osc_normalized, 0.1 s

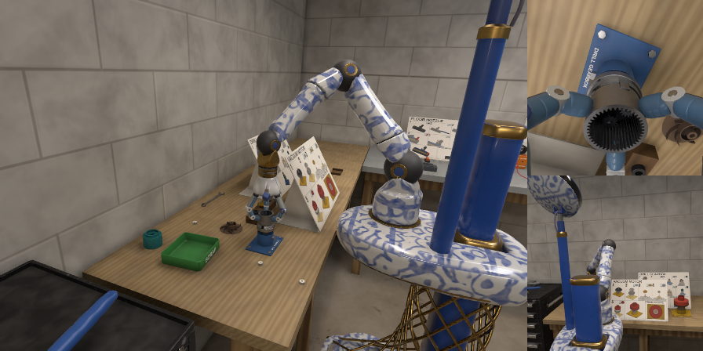R 443 173 958, 1 -1 -100, 99 -15 1, 43, tips 0 -29 135, 25 15 134, -26 16 134. Base. Camera 104 1017 1416, 36 -87 -32, -92 -39 3

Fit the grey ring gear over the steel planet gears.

[0.000, -0.001, -0.007, 0.009, -0.024, -0.001, 0.60, 0.000, 0.000, 0.000, 0.000, 0.000, 0.000, 0.000, 0.000, 0.000, 0.000, 0.000, 0.000]
